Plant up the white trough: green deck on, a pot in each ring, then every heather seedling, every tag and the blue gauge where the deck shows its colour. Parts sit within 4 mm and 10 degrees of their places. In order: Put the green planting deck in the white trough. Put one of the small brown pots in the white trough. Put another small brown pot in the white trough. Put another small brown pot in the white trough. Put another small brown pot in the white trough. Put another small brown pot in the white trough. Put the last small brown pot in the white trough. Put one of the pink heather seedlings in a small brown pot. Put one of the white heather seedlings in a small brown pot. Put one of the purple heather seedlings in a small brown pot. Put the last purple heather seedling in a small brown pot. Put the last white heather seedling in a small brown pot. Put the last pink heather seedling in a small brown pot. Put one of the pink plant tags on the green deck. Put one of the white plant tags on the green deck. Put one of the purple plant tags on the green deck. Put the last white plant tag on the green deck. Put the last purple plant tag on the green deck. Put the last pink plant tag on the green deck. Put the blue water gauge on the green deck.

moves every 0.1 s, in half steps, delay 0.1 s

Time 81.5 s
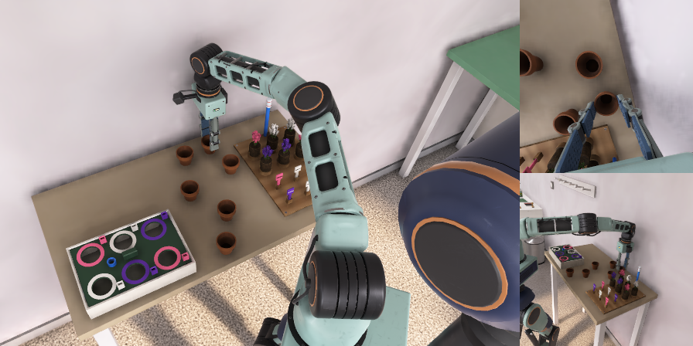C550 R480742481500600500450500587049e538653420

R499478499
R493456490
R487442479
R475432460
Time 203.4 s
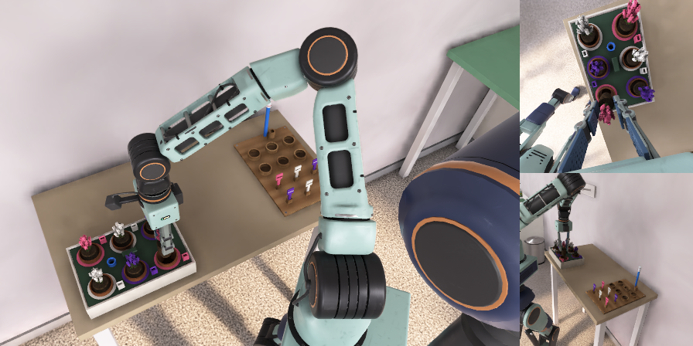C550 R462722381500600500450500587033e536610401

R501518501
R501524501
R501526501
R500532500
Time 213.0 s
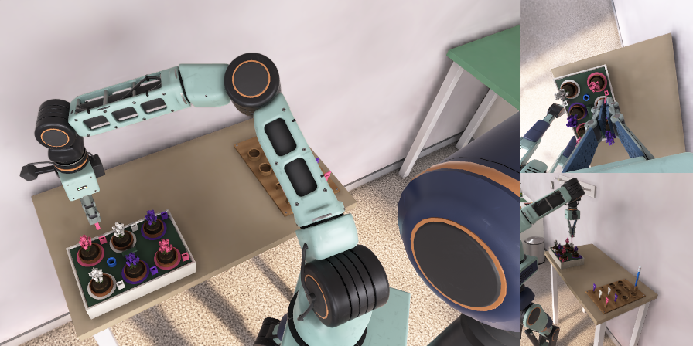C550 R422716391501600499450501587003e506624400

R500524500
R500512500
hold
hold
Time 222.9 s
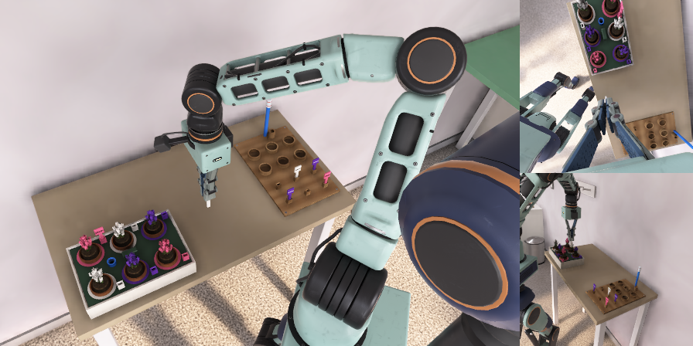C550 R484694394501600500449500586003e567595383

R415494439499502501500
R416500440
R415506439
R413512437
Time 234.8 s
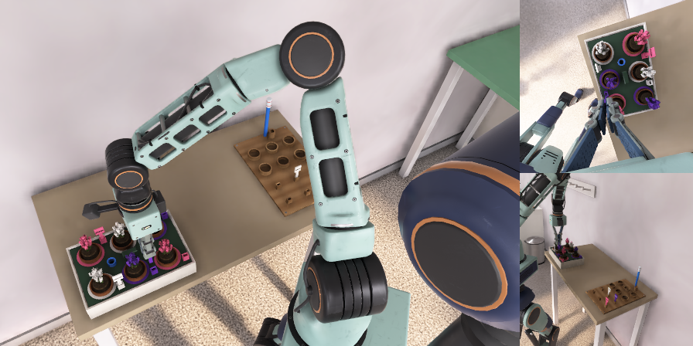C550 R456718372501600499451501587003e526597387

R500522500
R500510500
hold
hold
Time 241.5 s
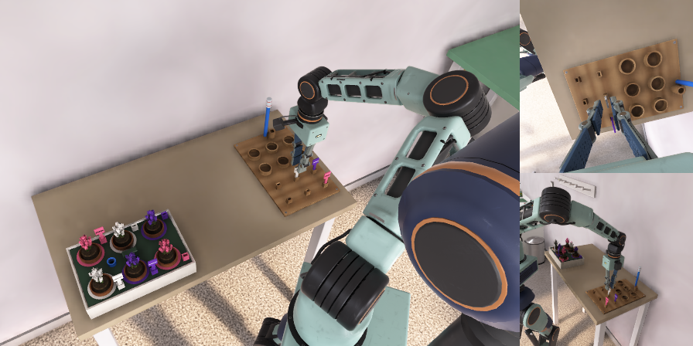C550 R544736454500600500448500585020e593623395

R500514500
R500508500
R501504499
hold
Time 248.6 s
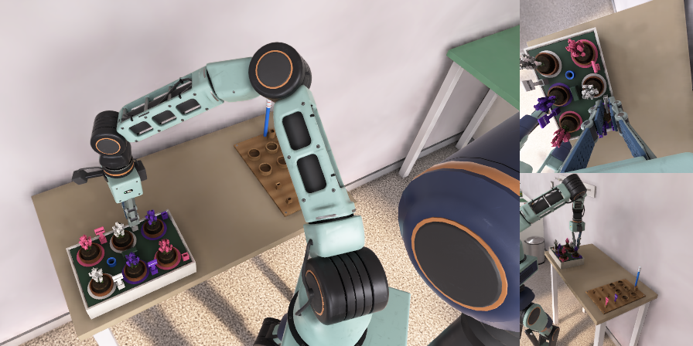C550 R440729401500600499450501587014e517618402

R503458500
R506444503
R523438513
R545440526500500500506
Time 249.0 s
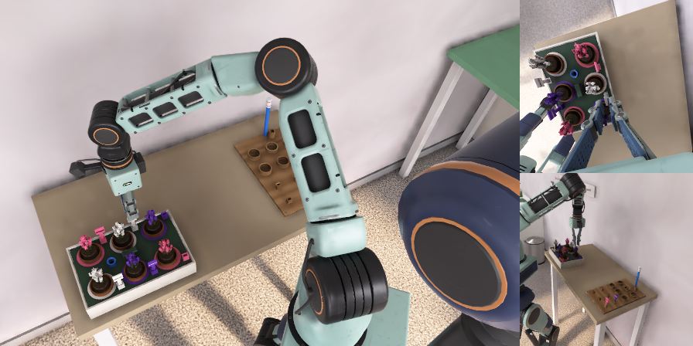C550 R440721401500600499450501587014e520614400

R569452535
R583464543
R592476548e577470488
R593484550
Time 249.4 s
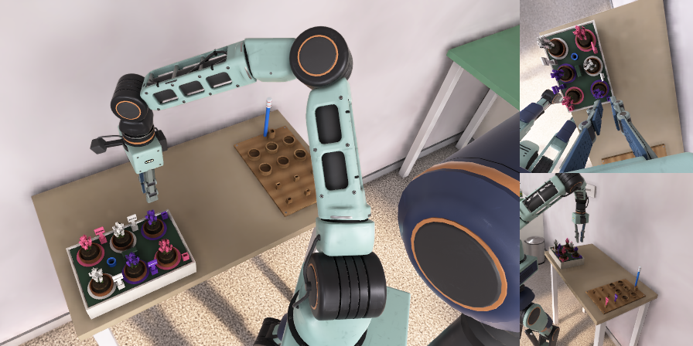C550 R454710408499600500450500587020e535607398

R593492550
R595496551
R593500550
R596502550501498499500
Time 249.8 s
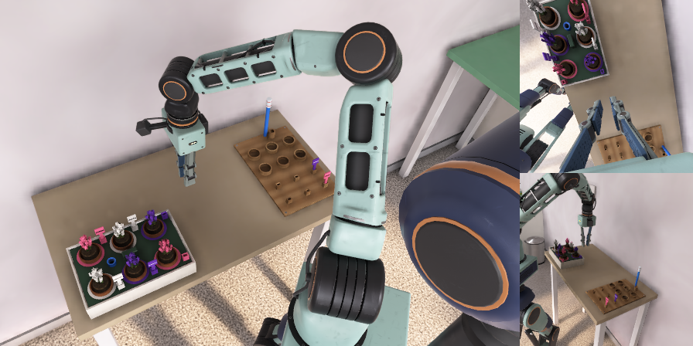C550 R474707419499600499450500587020e552603396

R595504551
R593508550
R595512551
R595512551
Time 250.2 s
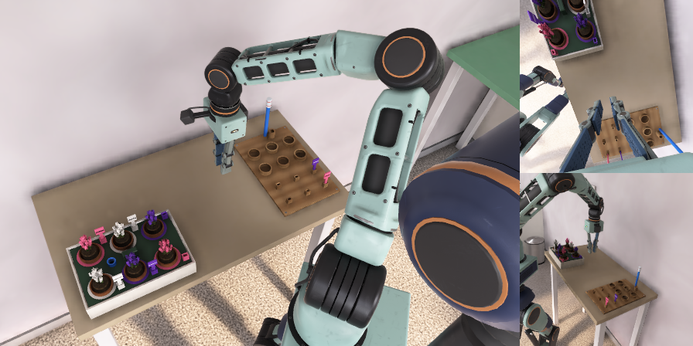C550 R495708429499600500449500586020e567603393

R592514548
R593518550500500497500
R593520550
R593520550
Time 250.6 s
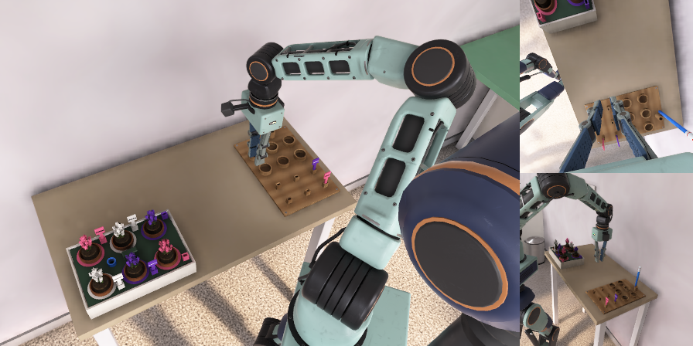C550 R516711440499600499449500586020e579607391

R592522548
R591526547
R589530548501498499500
R585532544
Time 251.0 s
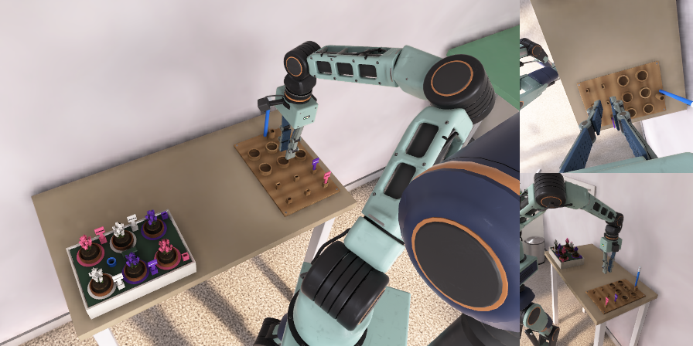C550 R536717451499600499449500586020e589613390

R576534539
R565536533
R547536525
R533536517e506518508
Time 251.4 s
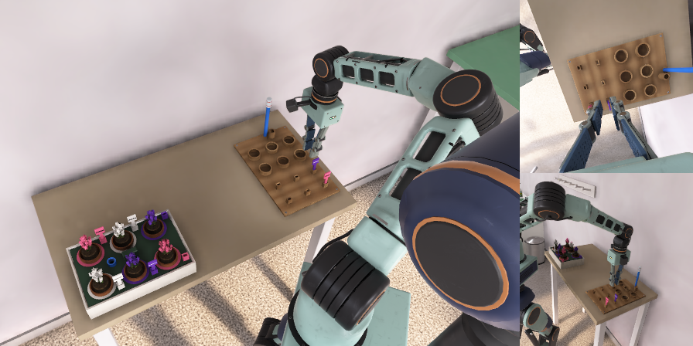C550 R553724460499600499448500586020e596621391

R516528509
R504518504
R501510501
hold
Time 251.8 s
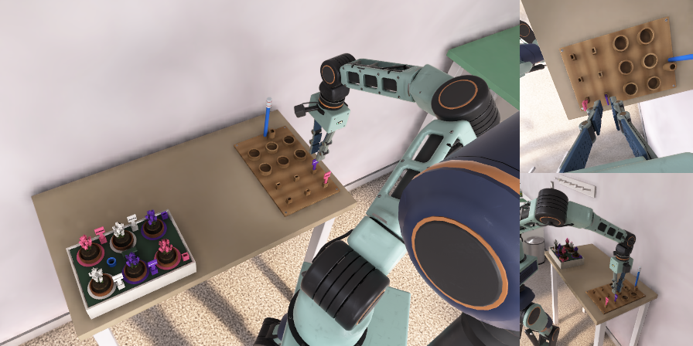C550 R558730462499600499448500586020e597624393

hold
hold
hold
R500506500
R501516501
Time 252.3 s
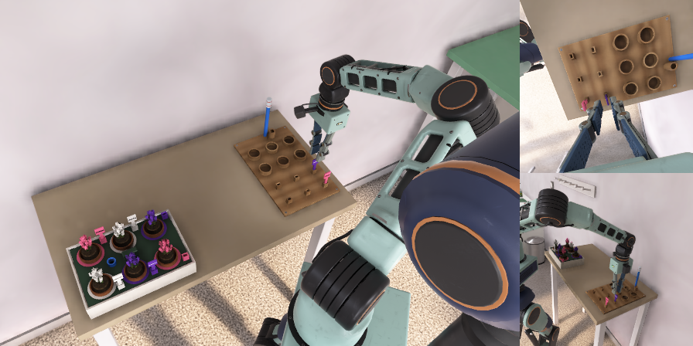C550 R558731462500600500448500586020e597624393

R501526501
R501530501
R500526500
R500518500
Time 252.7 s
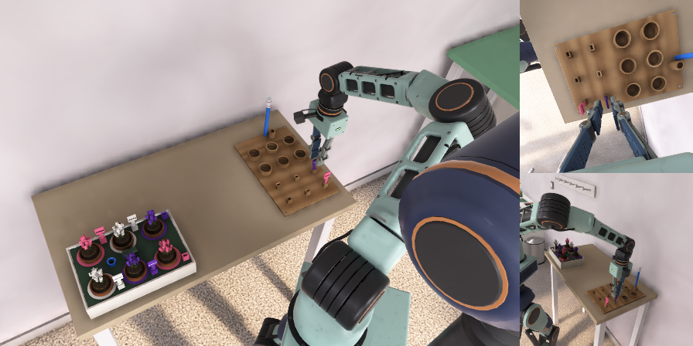C550 R558736462500600499449500586020e597627394

R500512500
R500510500
hold
hold
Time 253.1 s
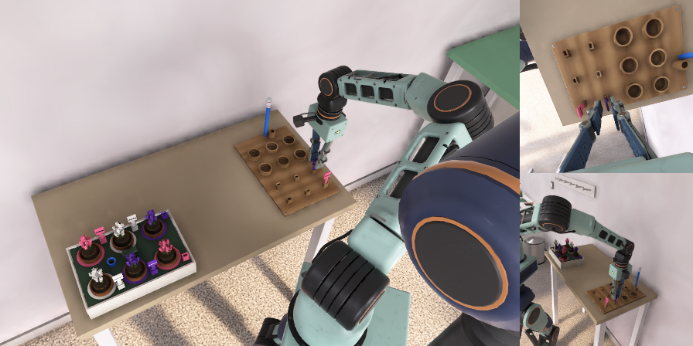C550 R558739462500600499449500586020e597629395

R500500500500500500480
hold
hold
hold
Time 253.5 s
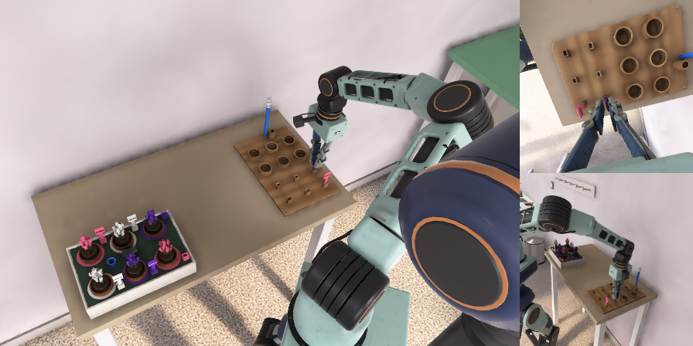C550 R558739462500600499448500586006e597629395

hold
hold
hold
hold
R500490500
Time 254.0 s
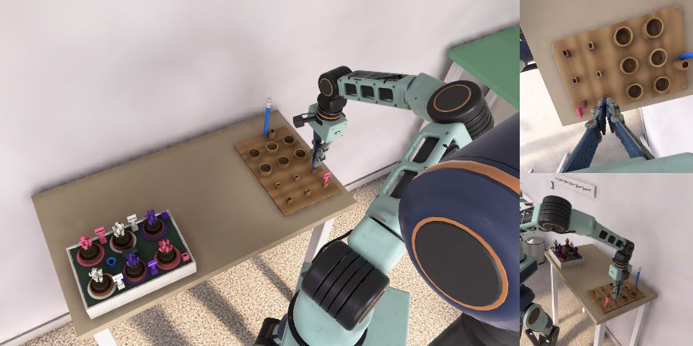C550 R558739462500600499449500586003e597629395

R500478500
R499462499
R496450496
R478442488
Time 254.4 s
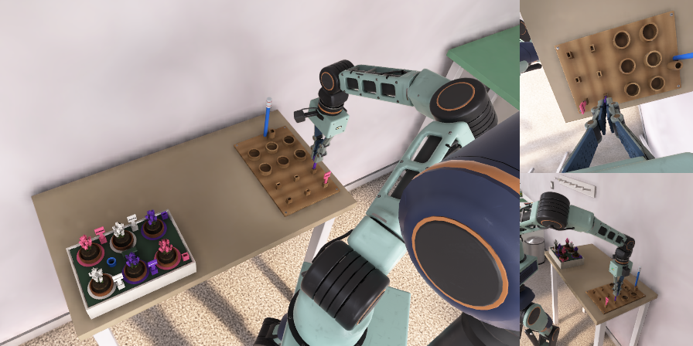C550 R558731462500600500448500586003e597625393

R457440479
R433448467
R415456459
R408466452
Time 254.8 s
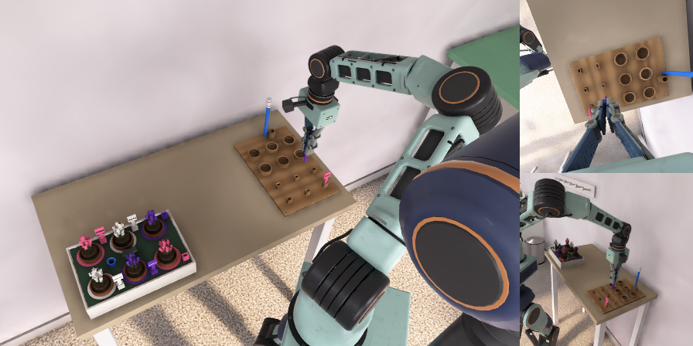C550 R547721456500600500449500586003e594618391

R405474452499502501500
R405480452
R404484450
R404486450e448476509
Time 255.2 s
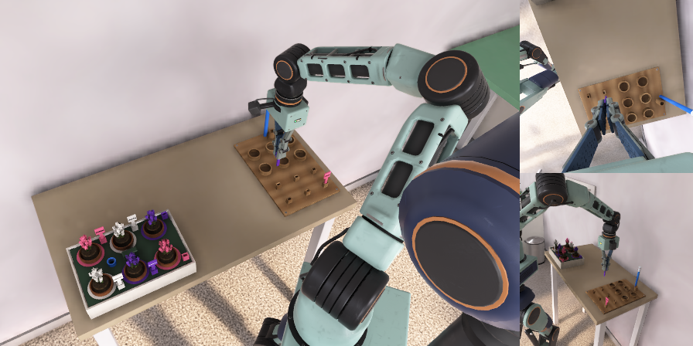C550 R526715446500600500449500586003e585611391

R402490449
R402492449
R404494450
R405496452
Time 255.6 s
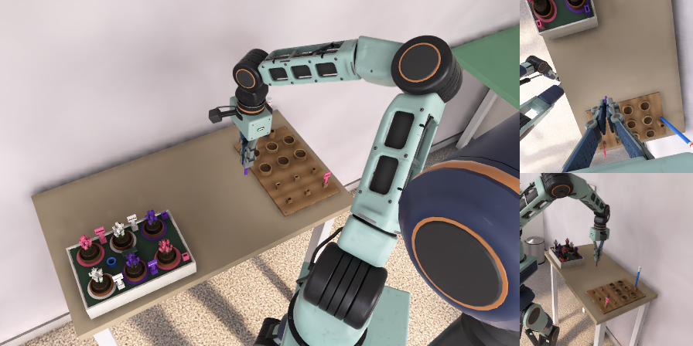C550 R502713433500600500449501586003e570605394

R404500450
R402502449499502501500
R404504450
R407508450
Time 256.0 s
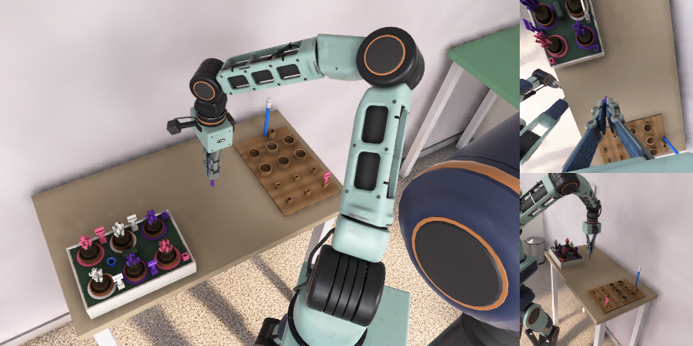C550 R484713424501600499450501587003e559605397

R408510452
R417514457
R428518462
R443520471
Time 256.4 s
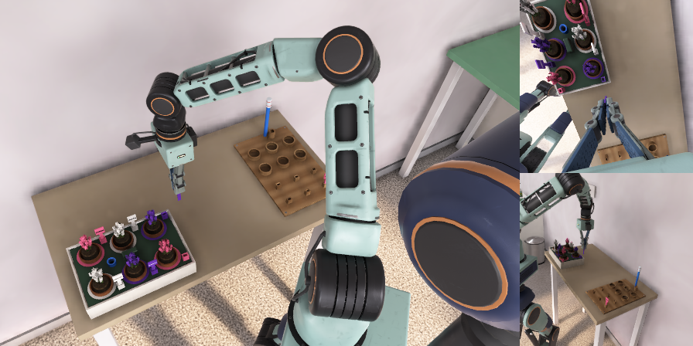C550 R464716414501600499450501587003e543608400

R460522479
R476520488
R490518496
R499510499
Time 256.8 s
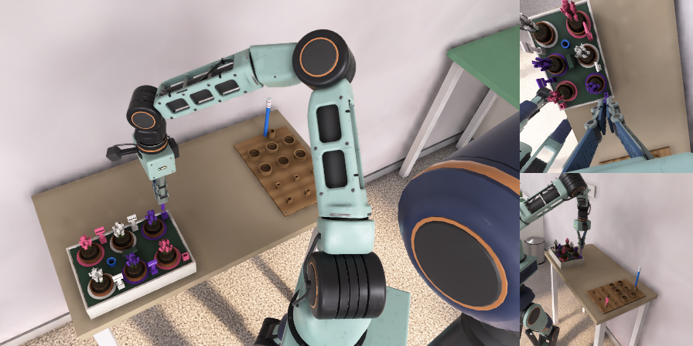C550 R457721410500600499450501587003e534612403

hold
hold
R500500500
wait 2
R500506500
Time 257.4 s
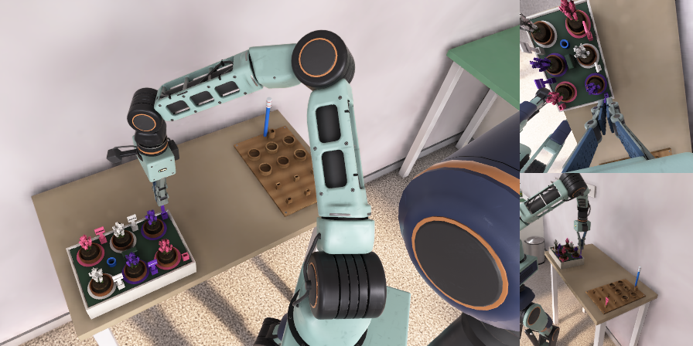C550 R457721410500600499450501587003e534612403

R501512501501500499500
R501516501e491500497
R500516500
R500514500
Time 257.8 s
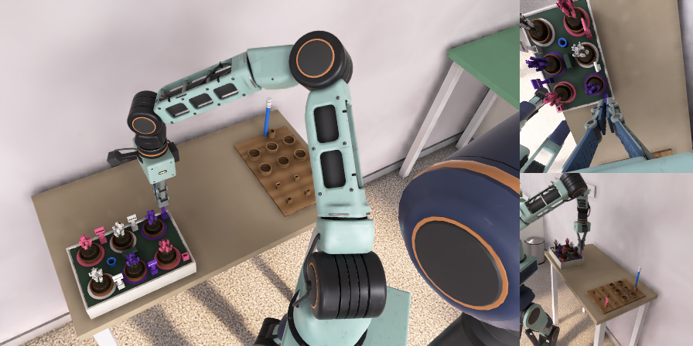C550 R457724410501600500450501587003e533612403

R500514500
R500516500
R500516500
R500512500
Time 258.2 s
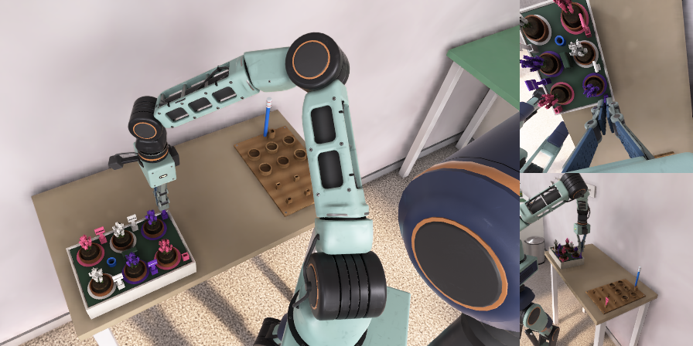C550 R457727410501600500450501587003e532614403

R500508500500502500510
R500504500500502500508
hold
hold
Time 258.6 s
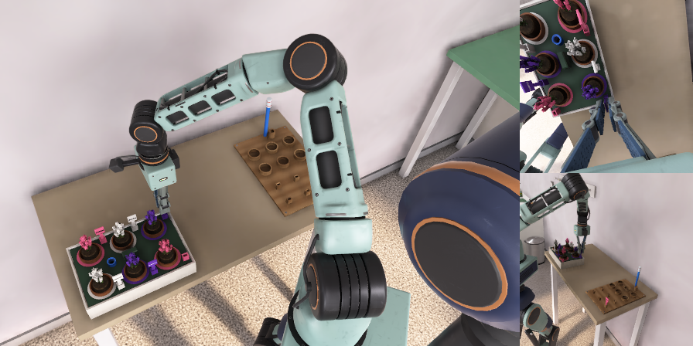C550 R457729410501600500451501587014e531615404

hold
hold
hold
R500492500
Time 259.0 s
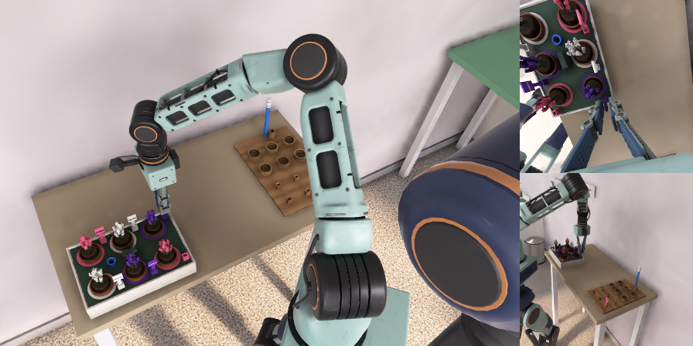C550 R457729410501600500451501587014e531615404

R501480501
R511464505
R527454509500500500506
R551456518
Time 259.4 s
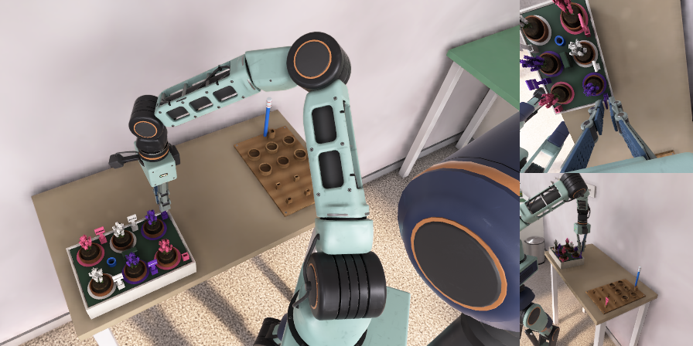C550 R458725411501600500451501587014e534612403

R576462527
R589472534500498500500
R593482535
R596490535
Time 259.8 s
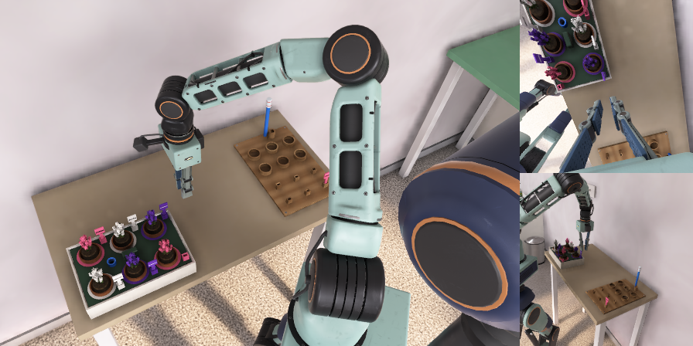C550 R473716416500600500450500587020e548606399

R597494537
R596498535
R597502537
R597504537e562498476
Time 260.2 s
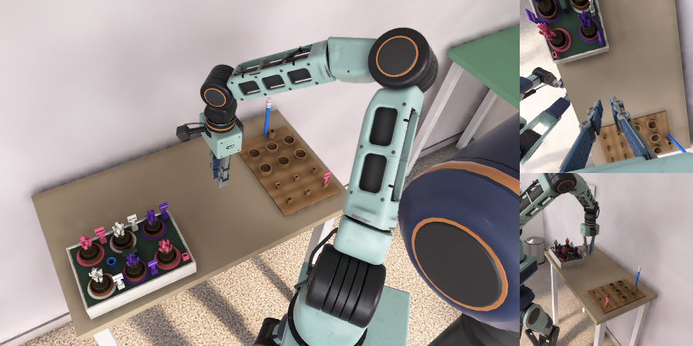C550 R494714424500600500450500587020e565603394

R597506537e559500476
R596508535499498499500e556506479
R596510535
R599512538
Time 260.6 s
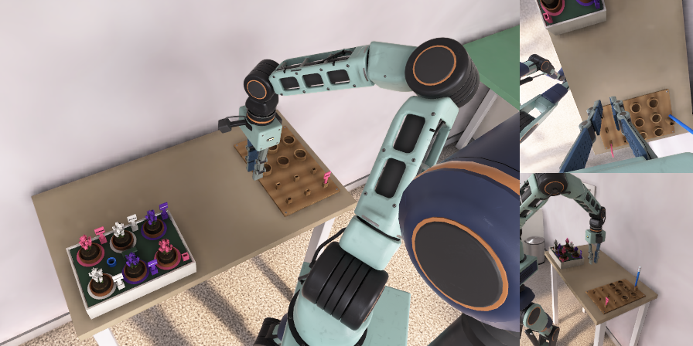C550 R515716431500600499449500586020e579604388

R599514535
R597518534
R597520537
R592520534
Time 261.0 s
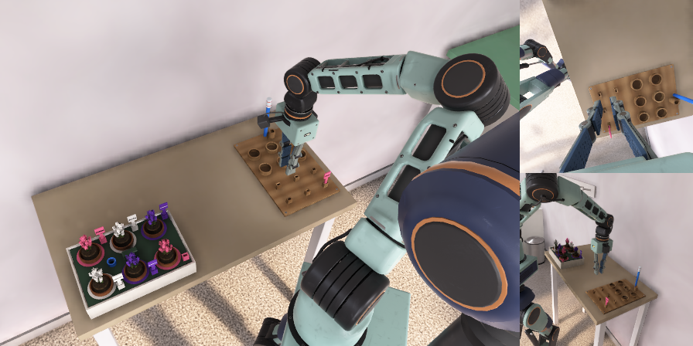C550 R537719439499600499449501586020e591608384

R590522533
R580526529
R569528526
R553528520
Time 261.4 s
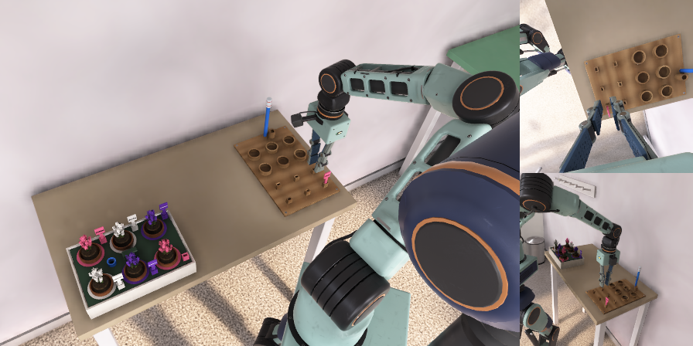C550 R558725447499600499449501586020e601616382

R534526513
R521522509
R510516504
R501508501
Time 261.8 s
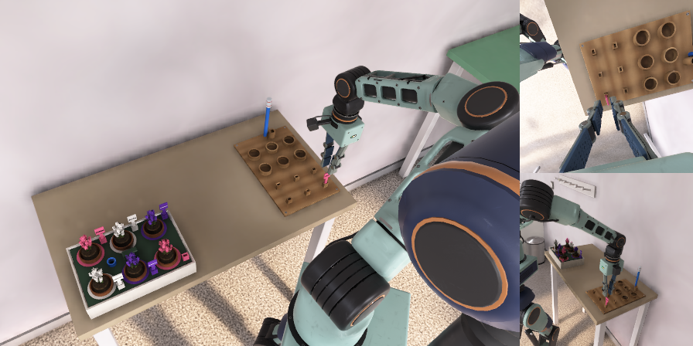C550 R565730450499600499449501586020e603619383

hold
R499500499
hold
hold
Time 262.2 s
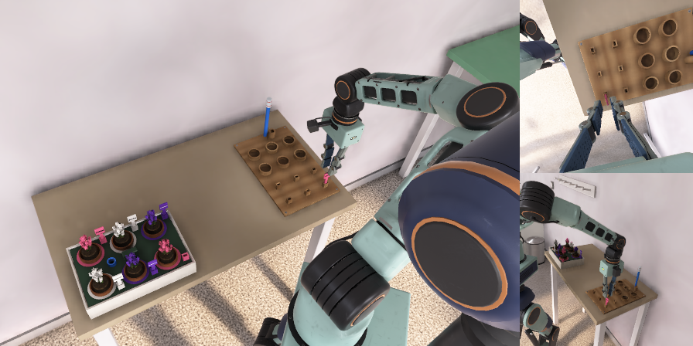C550 R565731450500600499449500586020e603619383

hold
R501508501500498500500
R501518501
R503526500
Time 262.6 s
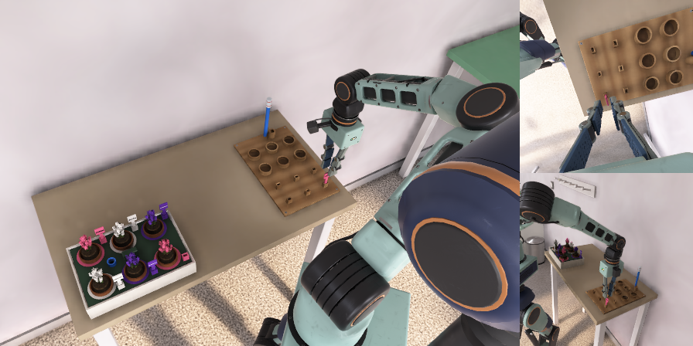C550 R565732450500600499448500586020e604620384

R501528499
R500524500
R500520500
R500514500
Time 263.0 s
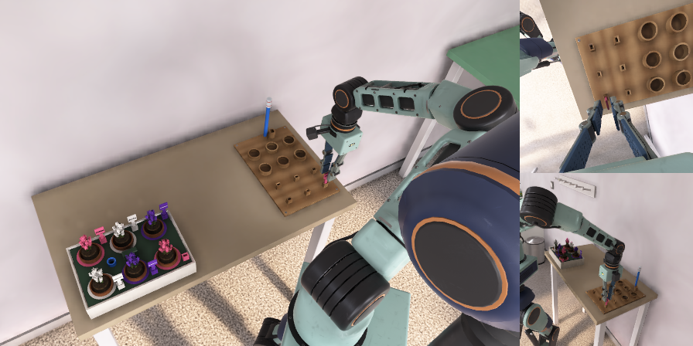C550 R565738450500600499448500586020e604623386

R500510500
hold
hold
R500498500500500500480
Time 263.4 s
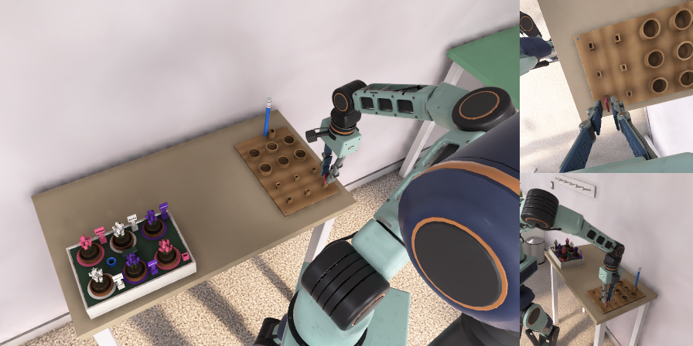C550 R565739450500600499448500586020e604624386

hold
hold
hold
hold
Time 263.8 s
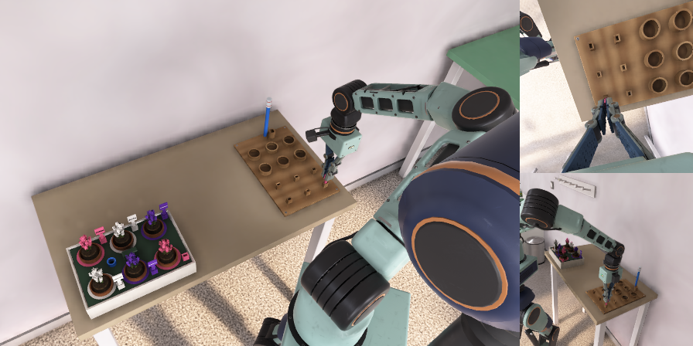C550 R565739450500600499448500586004e604624386

hold
hold
hold
R500490500
R500478500
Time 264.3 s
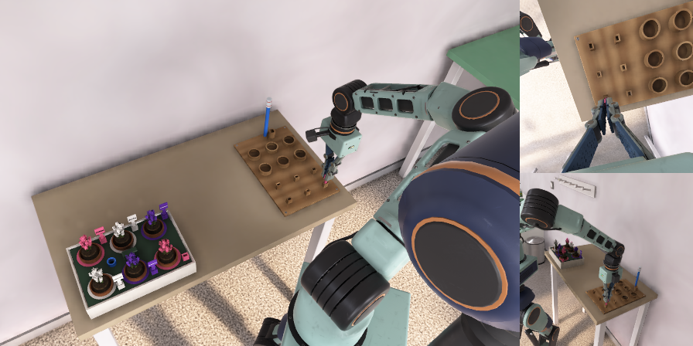C550 R565739450500600499448501586003e604624386

R499462499
R496452496
R478442485e487458479
R460442470e481452477
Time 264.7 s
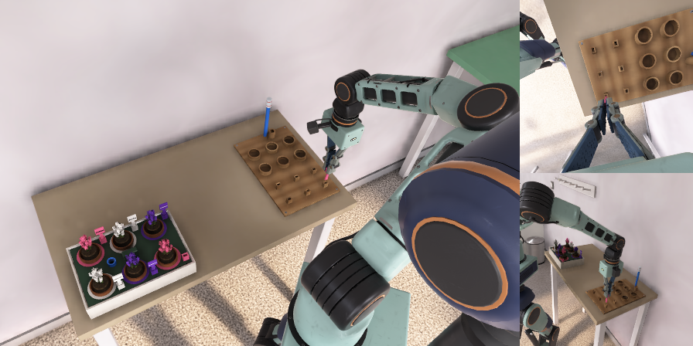C550 R563728448500600499448500586003e603617382

R439448457e475450477
R426458444
R418468439
R416474437
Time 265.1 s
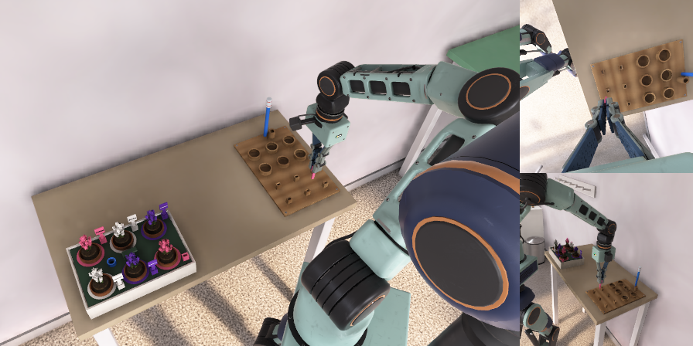C550 R548718437500600500448500586003e596606377

R412480436
R410484435499502501500
R412488436
R413490435
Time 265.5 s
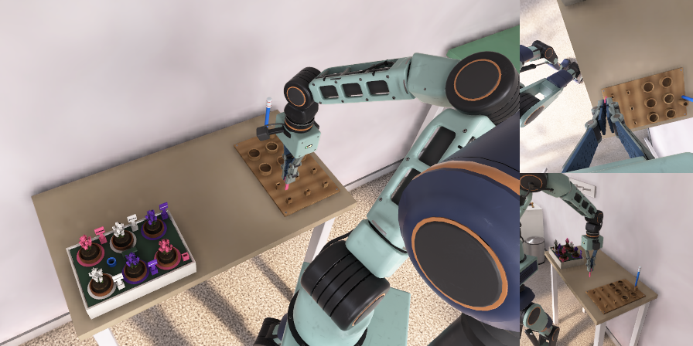C550 R531715424501600500449501586003e589600376

R413492435
R413494435
R413496435
R410498435
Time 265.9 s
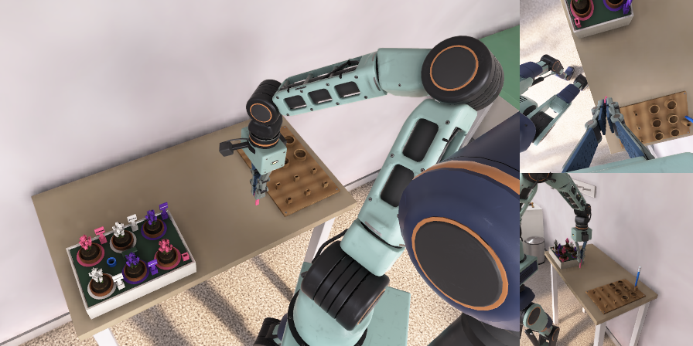C550 R512713410501600500449501586003e578595377

R410502435
R413504435499502501500
R413508435
R416510437e425498512
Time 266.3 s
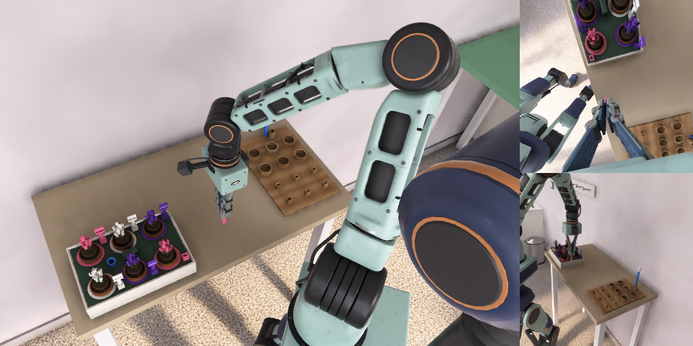C550 R493714396501600500450501587003e563592380

R425514443e428502512
R433516451
R448520462
R462522473
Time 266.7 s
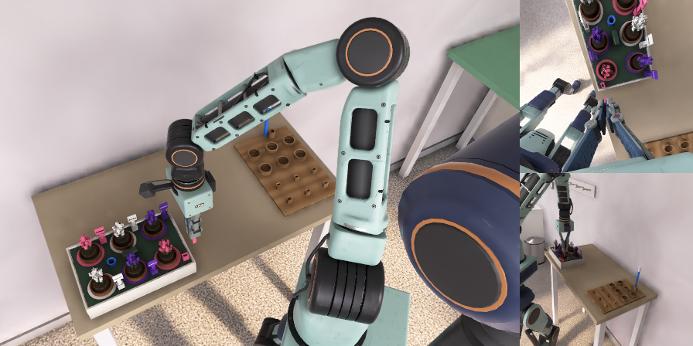C550 R477717384501600500450501587003e547592384

R478522482
R490518493
R497510497
hold
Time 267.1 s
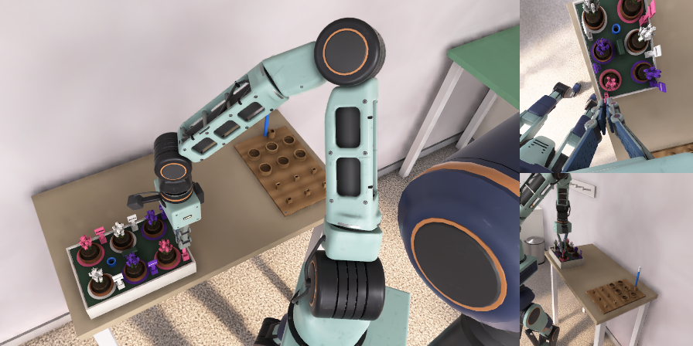C550 R473722381501600499450501587003e539595387

R501500501
hold
hold
hold
R500506500
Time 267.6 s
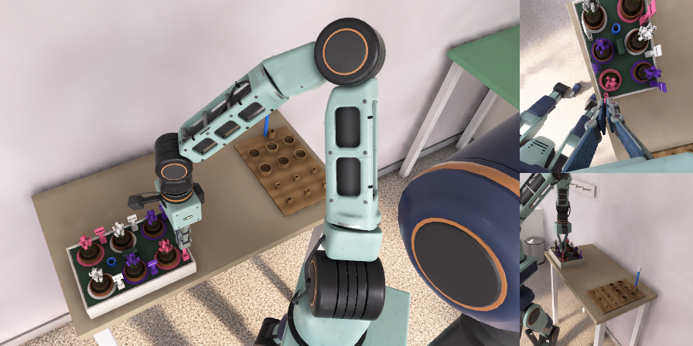C550 R473722381501600499450501587003e539595387

R501512501500502500500
R501514501
R500514500
R500514500
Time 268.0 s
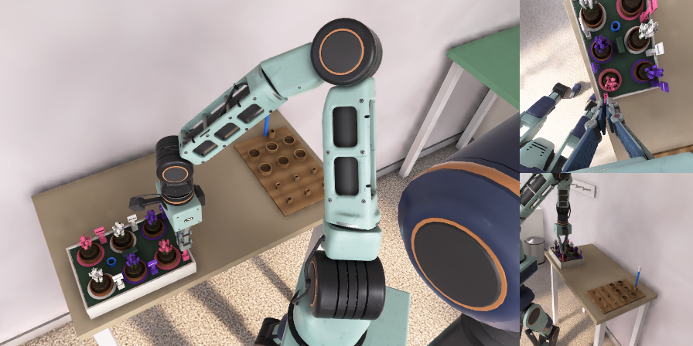C550 R473724381501600499451501587003e539596388

R500514500
R500516500
R500516500
R500512500
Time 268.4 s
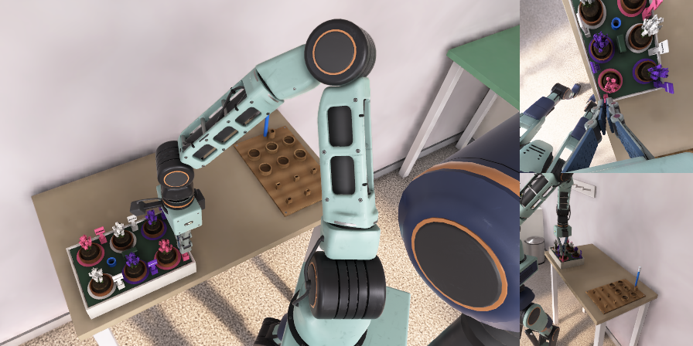C550 R473727381501600499451501587003e537597389

R500508500501500501510
R500504500501500501508
R500500500500500500500
hold
